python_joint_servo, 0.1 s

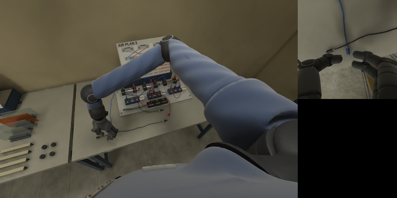R joints 78 8 -107 110 -69 -13 -53, 481 165 44, -11 11 -99, -45 -89 -5, 25, tips 0 -24 159, 15 23 160, -15 23 160. Torso joints 885. Base. Head -16 53. Camera 129 -21 829, 57 -17 -80, -28 -96 0
arm.servo_j([1.361, 0.136, -1.865, 1.928, -1.207, -0.227, -0.927])
arm.gripper.move(0.025)
arm.move_thumb(0.000, -0.024, 0.159)
arm.move_index(0.015, 0.023, 0.160)
arm.move_middle(-0.015, 0.023, 0.160)
torso.move(0.885)
base.move(0.000, 0.000, 0.000)
head.move(-0.287, 0.929)

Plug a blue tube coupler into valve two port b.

arm.servo_j([1.335, 0.129, -1.882, 1.899, -1.188, -0.248, -0.947])
arm.move_index(0.015, 0.024, 0.160)
base.move(0.000, 0.000, 0.001)
head.move(-0.286, 0.929)
